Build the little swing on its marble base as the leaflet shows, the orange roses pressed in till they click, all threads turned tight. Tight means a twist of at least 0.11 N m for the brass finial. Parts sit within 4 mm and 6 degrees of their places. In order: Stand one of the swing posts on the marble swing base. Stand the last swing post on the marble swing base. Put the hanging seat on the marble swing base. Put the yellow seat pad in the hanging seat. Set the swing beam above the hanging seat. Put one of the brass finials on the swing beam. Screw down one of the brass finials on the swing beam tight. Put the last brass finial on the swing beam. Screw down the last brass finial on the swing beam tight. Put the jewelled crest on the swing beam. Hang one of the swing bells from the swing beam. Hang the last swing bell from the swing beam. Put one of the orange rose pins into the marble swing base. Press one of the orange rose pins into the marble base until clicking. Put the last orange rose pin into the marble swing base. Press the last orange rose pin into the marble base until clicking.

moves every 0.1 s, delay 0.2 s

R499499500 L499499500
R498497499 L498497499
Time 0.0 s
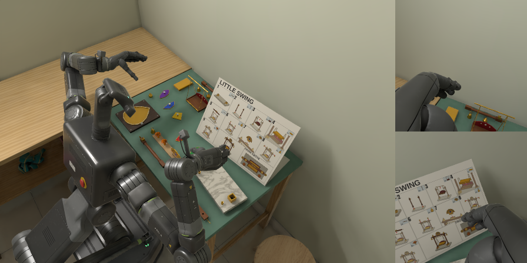C550 R509713406494567574600500508096t515488623i521606624m504606625r487607622l472604602e496743320 L434703509582556492476523406096t515512623i521394624m504394625r487393622l472396602e343720541

R498493499e499495499 L498493498e502497501
R497487498501500499500e498490499 L497488498501500499500e503493500
R497482498e496485497 L497483498e500489498
R497480499e494480496 L497480498e499485497
R498477499e493475494 L498476499e498481496
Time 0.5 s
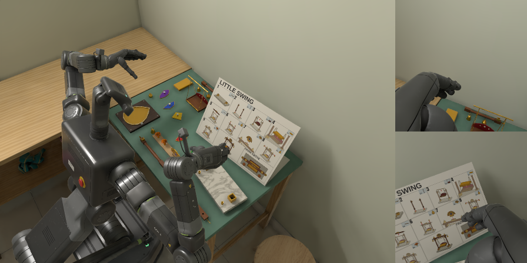C550 R509707405495566575600499508096t515488623i521606624m504606625r487607622l472604602e495739319 L434697509583556493476524406096t515512623i521394624m504394625r487393622l472396602e344717541

R499473499e493471494 L498473500e500480496
R499474500e493471494 L499474500e500480496
R499475500500500499500e493472494 L499475500e497480495
R499478500e493475494 L499478500e496480495
R499478500e494475495 L499479500e497482496
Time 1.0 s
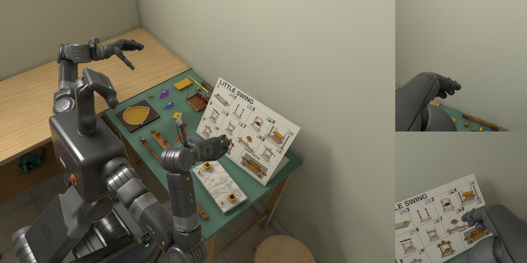C550 R508694405495567574600499508096t515488623i521606624m504606625r487607622l472604602e491724316 L433684508583556493476524406096t515512623i521394624m504394625r487393622l472396602e343706538

R500480500e494477495 L500481500e498484496
R500478500e494475495 L500479500e497482496
R499479500e494476495 L500479500e496482495
R499479500e494475495 L499479501e496482496
R500480501e494476495 L499479501e497482496
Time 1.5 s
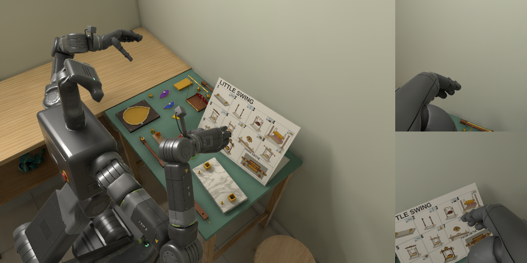C550 R508683405495566575600498508096t515488623i521606624m504606625r487607622l472604602e488711313 L433673508583556493476524406096t515512623i521394624m504394625r487393622l472396602e342697536

R500479501e495474495 L500479501e497482496
R500480501e495477496 L501481501e498483496
R500480501e495476496 L500481501e499484497
R501480501e495476496 L500480501e499482496
R500479501e495474496 L500479501e498482497
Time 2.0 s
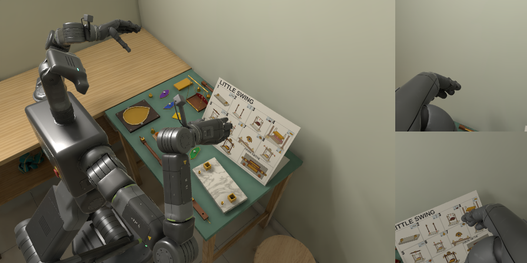C550 R508673405495566575600498508096t515488623i521606624m504606625r487607622l472604602e485698311 L433663508583556493476524406096t515512623i521394624m504394625r487393622l472396602e341687534

R500478501e495473496 L500479501e499482497
R500478501e495473496 L500479501e500482497
R501479501e496474496 L501479501e500481497
R501480501500500501500e496475497 L501480501e500483498
R500480501e497475497 L501481501e501484498
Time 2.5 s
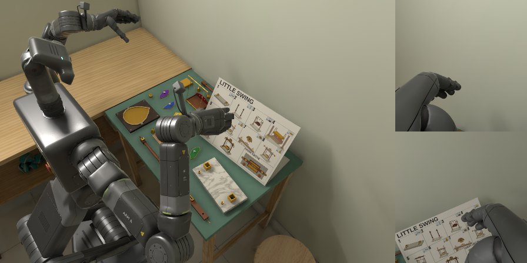C550 R509662405495566575600498508096t515488623i521606624m504606625r487607622l472604602e482684308 L434652509583556493476524406096t515512623i521394624m504394625r487393622l472396602e340677532

R500479501e497475497 L500480502e501484498
R501480501e497476497 L500480502e502484498
R501481501e497477498 L500481502e503485498
R500481501499500500500e498476498 L501481501e504485499
R500482501e499479499 L501483501499500501500e503485499
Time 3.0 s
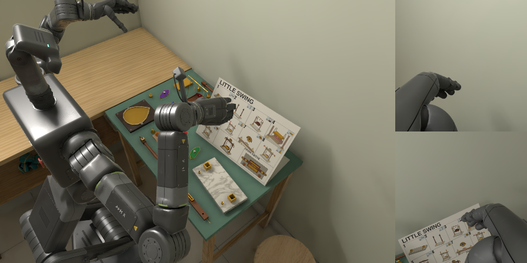C550 R509652405494566575600499508096t515488623i521606624m504606625r487607622l472604602e480671307 L434642509583556493476524406096t515512623i521394624m504394625r487393622l472396602e341669531

R500485501e501486501 L500486501e501487499
R500490502e501492501 L500490501500500500500e502493499
Le505501500
R500498501
L500499501
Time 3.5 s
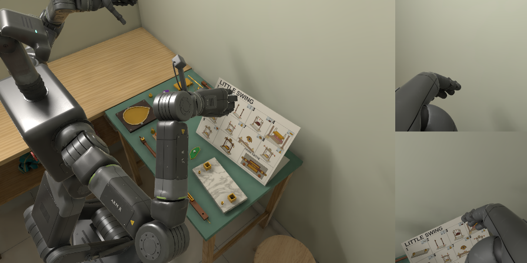C550 R509646406494567574600500508096t515488623i521606624m504606625r487607622l472604602e480664307 L434636509582556492476523406096t515512623i521394624m504394625r487393622l472396602e343664531

hold
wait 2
Rm500499500
Ri498500500m500485500r500492501l500499501
Ri496500500m500453485r500462496l502480507
Ri495500500m501445465r502437471l505448498
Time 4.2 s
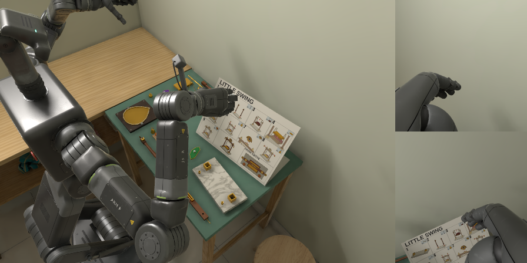C550 R509646405494567574600500508096t515488623i521606624m504606625r487607622l472604602e480664307 L434636509582556493476523406096t515512623i521394624m504394625r487393622l472396602e343664531

Rm502457453r502446450l507437471
Ri498500500m502481463r502472451l505457452
Rr501495472l502486460
R500499501l500500482
Rr500501497l500501496
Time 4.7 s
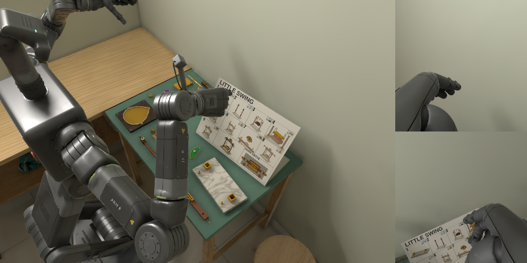C550 R509646405494567574600500508072t515488623i516605624m506544576r490540570l478538565e480664307 L434636509582556493476523406096t515512623i521394624m504394625r487393622l472396602e343664531

R500499502500500499500t500505501i499495501r500500498l501500498
R499498504501499496500t500511501i499489501
R497497507502498492500t500512501i500488501
R497496510502497489500t500513500i500487500
R497496512502497486500t500512500i500487500
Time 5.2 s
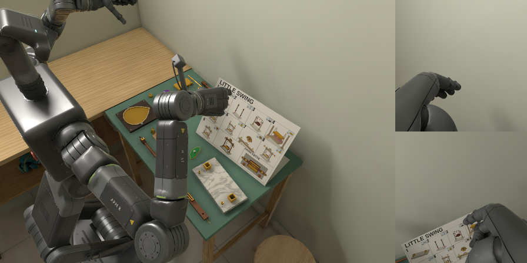C550 R509645407497566575599494510057t515497624i515595625m506543574r490540566l479539560e481665307 L434635509582556493476523406096t515512623i521394624m504394625r487393622l472396602e343664531

R496496514503497484500t500513500i500487500
R495496516503496483500t500514500i500487500
R495497516502495481500t500512500i500488500
R495498515501495480500t500510500i500490500
R496498515500496481500t500508500i500495500
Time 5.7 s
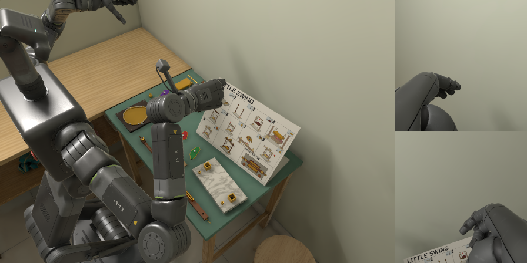C550 R507644414511562578592464516028t515517624i515575625m506543574r490540566l479539560e482669308 L434635509582556493476523406096t515512623i521394624m504394625r487393622l472396602e343664531

R496498514500496481500t500501500i500497500
R495497513500496481500t501513497i502484496m500500498r500500498l500501498
R495497513499496481500t500501500i500499500m500501500r501500500l500501500
R495497513498496481500t501510498i501492498m500500499r500500499l500500499e502502502
R495497512499496481500t500496501i499508502m500500501r500500501l500500501e502505503
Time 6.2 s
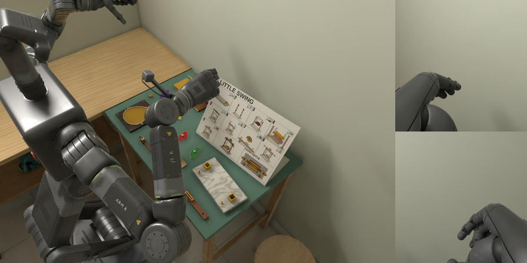C550 R506643421524556579575437521011t516527623i516563624m506543573r490540565l479539559e482671309 L434635509582556493476523406096t515512623i521394624m504394625r487393622l472396602e343664531

R495497513499496481500t499497501m500500501e503505503
R496498513499496481500e503505504
R496497512499496481500
R495498511499496481500t500499500
R495498511499496480500
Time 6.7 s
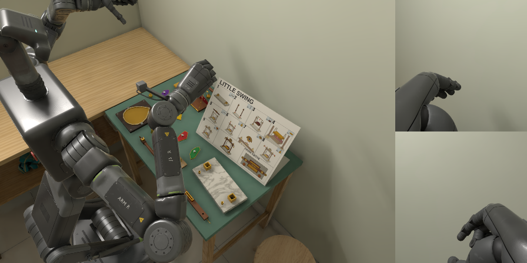C550 R504641427537547580546416528016t515525624i515569625m506544574r490540566l478539560e483673311 L434636509582556493476523406096t515512623i521394624m504394625r487393622l472396602e343665531

R495498510499496480500
R495498510499496481500
R495497509499495481500
R495497509499495481500
R496498509499496481500
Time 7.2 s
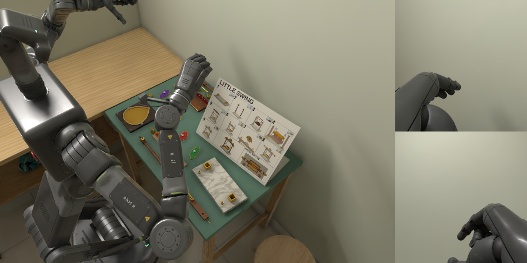C550 R501640433545533583512406531017t515525624i515569625m506544574r490540566l478539560e485680314 L434635509582556493476523406096t515512623i521394624m504394625r487393622l472396602e343664531

R495498509499496481500
R496498508499496481500
R496498508499496481500
R495498508500495481500
R495498508500495481500
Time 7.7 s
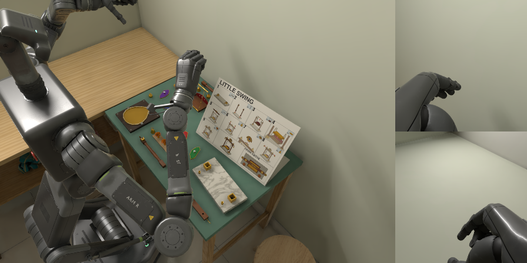C550 R499638437548518586476409533017t515525624i515569625m506544574r490540566l478539560e486685317 L434635509582556493476523406096t515512623i521394624m504394625r487393622l472396602e343664531

R495499507500495481500
R495499506501494481500
R495499505502494482500
R495500506502495482500
R495500506501495481500
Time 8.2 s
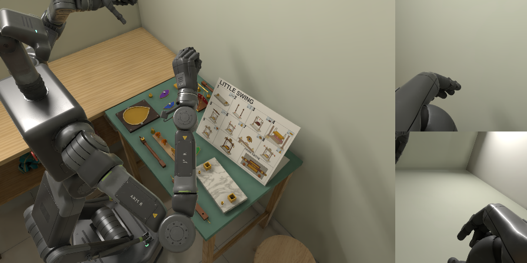C550 R496637441543500590442423527017t515525624i515569625m506544574r490540566l478539560e487690322 L434635509582556493476523406096t515512623i521394624m504394625r487393622l472396602e343664531

R495499506501494481500
R496499505501494482500
R496499505501494481500
R495499506502494481500
R495499506502494481500
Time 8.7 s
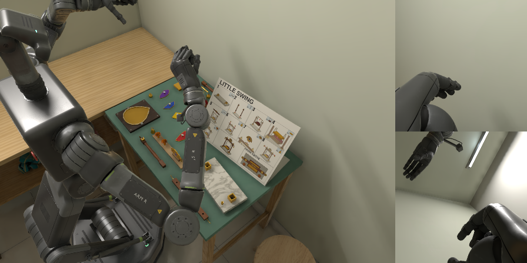C550 R493637444531484594417447518017t515525624i515569625m506544574r490540566l478539560e490693329 L434636509582556493476523406096t515512623i521394624m504394625r487393622l472396602e343664531

R495500505502494482500
R495501504503493482500
R495501504504493482500
R495501504504493482500
R495501503504492482500
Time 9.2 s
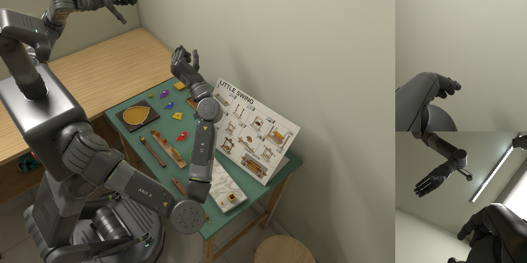C550 R490637447512472595403477505017t515525624i515569625m506544574r490540566l478539560e493695338 L434636509582556493476523406096t515512623i521394624m504394625r487393622l472396602e343664531

R495502503504492482500
R495502504503492483500
R494501504503492483500
R494500504504492482500
R495500504504492483500
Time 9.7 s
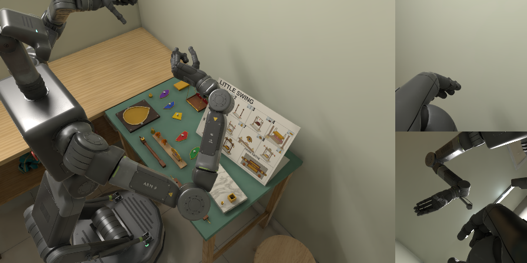C550 R487638448488464593401510491017t515525624i515569625m506544574r490540566l478539560e497694349 L434636509582556493476523406096t515512623i521394624m504394625r487393622l472396602e343664531

R495501503504492483500
R495501503504492483500
R494501503504492482500
R494502503504491483500
R494503503505490484500
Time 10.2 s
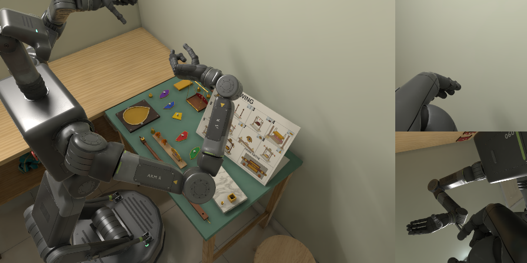C550 R484639450463465586412542479017t515525624i515569625m506544574r490540566l478539560e500689360 L434636509582556493476523406096t515512623i521394624m504394625r487393622l472396602e343664531

R494503503505490484500
R493504502505490484500
R493504502505489484500
R493504502504489484500 L499499499
R493504502504489484500
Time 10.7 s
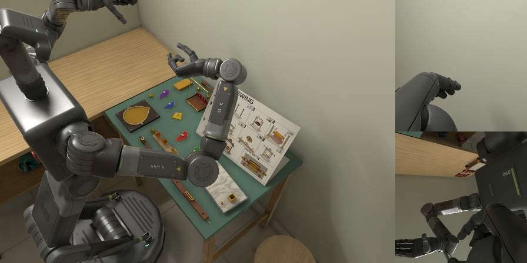C550 R480641451438472573433568470017t515525624i515569625m506544574r490540566l478539560e502683370 L434636510582556493476523406096t515512623i521394624m504394625r487393622l472396602e343664531

R493504502505490484500
R493504502505490485500e502483513
R492503502505489484500e503477507
R492503502505489484500e503474503
R493504502505489484500e503472501
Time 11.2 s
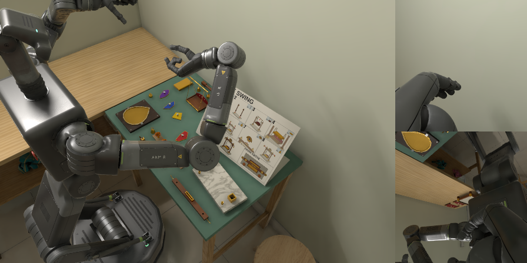C550 R476645453419487557462586466017t515525624i515569625m506544574r490540566l478539560e503675378 L434636510582556493476523406096t515512623i521394624m504394625r487393622l472396602e343664531

R493504502505489484500e502472501
R492506502504489484500e501474502
R491507501504489485500e500474501
R491509501503488485500e499476502
R491509501503488485500e498476503
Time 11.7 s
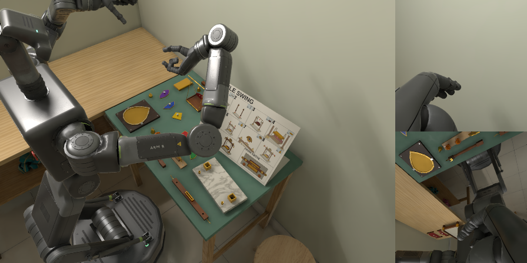C550 R471649453408508538496595470017t515525624i515569625m506544574r490540566l478539560e504661378 L434636510582556493476523406096t515512623i521394624m504394625r487393622l472396602e344665531

R491512501503488485500e498478503
R491510501504488485500e497476501 Le501500500
R491511501503488485500e496476501
R491512501503488485500e495476502
R490509501503487485500e494475503
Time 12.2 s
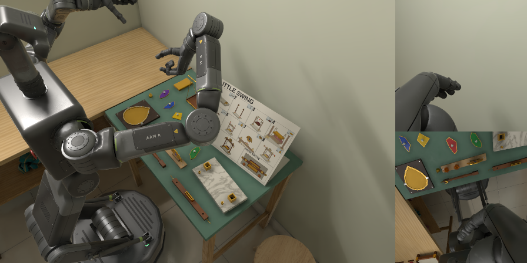C550 R467656454407532518528594479017t515525624i515569625m506544574r490540566l478539560e502649379 L434636510582556493476523406096t515512623i521394624m504394625r487393622l472396602e343665531

R490512500503487485500e494479504
R490512500503487485500e494482504
R489511501503488485500
R489511500503488485500
R489512500503487485500
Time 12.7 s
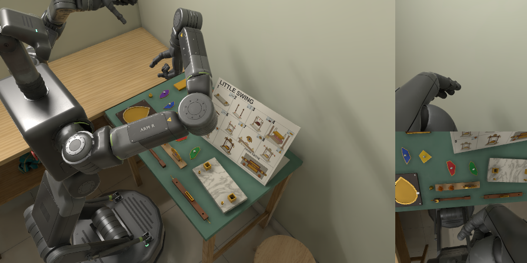C550 R462663454417556499556583494017t515525624i515569625m506544574r490540566l478539560e499638381 L434636510582556492476523406096t515512623i521394624m504394625r487393622l472396602e343665531

R492510500503490489500
hold
hold
R500499498500500500500
hold
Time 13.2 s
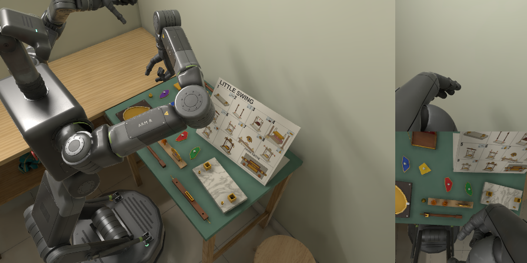C550 R459669454429570489570571508017t515525624i515569625m506544574r490540566l478539560e498637384 L434636510582556492476523406096t515512623i521394624m504394625r487393622l472396602e343664531

hold
hold
R499498497
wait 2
R499499498
hold
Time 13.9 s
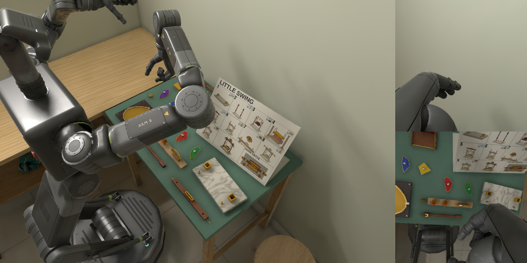C550 R459668454429570489570571508017t515525624i515569625m506544574r490540566l478539560e498637384 L434636510582556492476523406096t515512623i521394624m504394625r487393622l472396602e343664531

R499500499500499498500
R495507499501495493500e496489501
R491516499502490488500e493483503
R488521500502488485500
R488524500501488485500
R488525500501488485500
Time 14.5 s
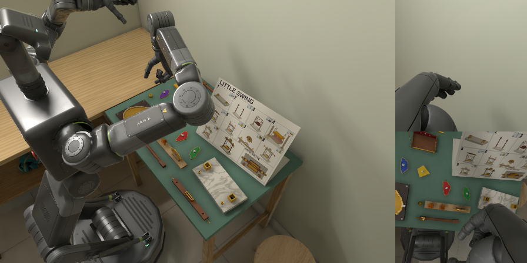C550 R457673454440578484577562516017t515525624i515569625m506544574r490540566l478539560e496632385 L434636510582556492476523406096t515512623i521394624m504394625r487393622l472396602e343664531

R489526499501488485500
R488532498502488484500
R488539498502489485500
R490546499501490486500
R491553499500491488500
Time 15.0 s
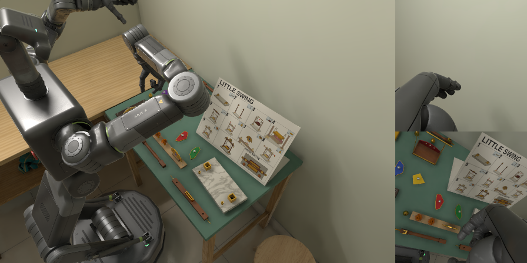C550 R452690453469592476585538535017t515525624i515569625m506544574r490540566l478539560e493633394 L434636510582556492476523406096t515512623i521394624m504394625r487393622l472396602e343664531

R492555499501492489500e492517528
R492556498501493489500e492525530
R492555498501493489500e491531531
R492555498501493490500
R492553498501493490500
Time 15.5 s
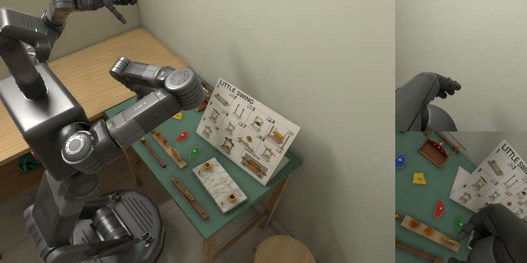C550 R448719453493596474585519549017t515525624i515569625m506544574r490540566l478539560e489645409 L434636510582556493476523406096t515512623i521394624m504394625r487393622l472396602e343664531

R493549498501494491500
R494543498501495492500
R495537498500495493500e487531517
R496531499500496495500e493536508
R497525499501498496500e497536502
